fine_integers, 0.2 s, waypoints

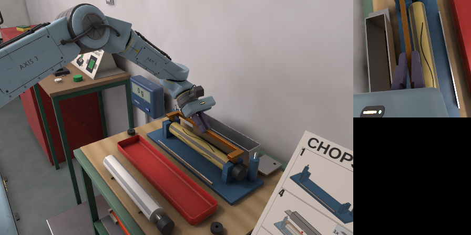R 700 4 110, -1 -78 -63, -100 1 0, 8. Base. Camera 213 -495 533, 53 69 -49, 79 -61 1
70049,428,10982,16840,-16902,8019,833,0,0,0

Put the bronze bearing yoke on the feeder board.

69962,640,13982,17009,-16777,8100,0,0,-4,0
